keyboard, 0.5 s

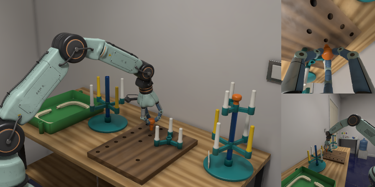R 59 712 1435, 17 98 13, 57 -20 80, 26, tips 0 -22 145, 17 10 145, -18 11 145. Base. Camera 821, 1 38 93, 100 -2 0

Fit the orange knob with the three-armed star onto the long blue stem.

> d62 r30 s55 k2 q7 j1 x15 thumb 0 -8 5 index 9 5 8 middle -8 5 9
